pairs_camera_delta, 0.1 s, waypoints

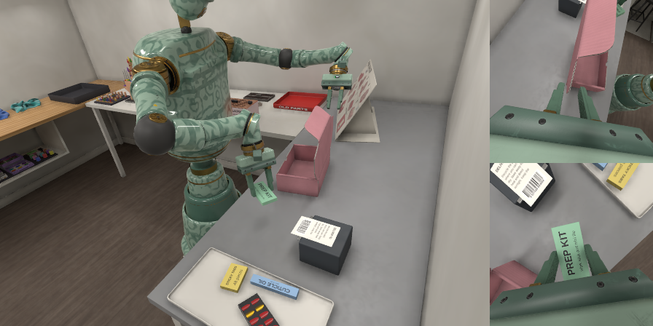R 53 83 897, 21 94 27, -92 29 -27, 49. L 347 -223 1123, -15 99 -6, -91 -12 39, 27. Base. Camera 671, -13 -84 -52

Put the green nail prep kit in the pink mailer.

R: position x=+46 y=-35 z=+47 rotation rx=-1.8 ry=-12.2 rz=-7.6 grip=-2 | L: position x=+0 y=+0 z=+0 rotation rx=-0.4 ry=+0.3 rz=-0.5 | base forward=+0 left=+0 turn_left=+0.0
